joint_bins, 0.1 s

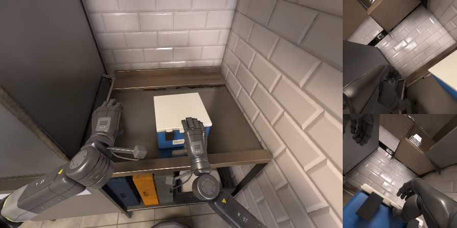R joints -5 21 -38 120 -84 -40 87, 434 -97 1018, 92 5 -39, 39 2 92, 31, tips 15 22 125, 21 69 126, 4 69 126, -12 69 121, -27 71 109. L joints 32 40 -55 141 -21 -85 63, 437 133 1093, 68 0 -73, -73 0 -68, 60, tips 15 -9 124, 21 -84 125, 4 -84 125, -12 -85 122, -27 -87 109. Torso joints 382. Base. Head -6 46. Camera 71 -8 1475, 69 -7 -72, -10 -100 0

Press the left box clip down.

128 128 129 129 129 128 127 46 128 129 128 128 128 128 128 128 128 128 128 128 128 128 128 128 128 128 128 128 128 128 159 128 128 128 128 128 128 128 128 128 128 128 128 128 128 128 128 128 128 128 128 128
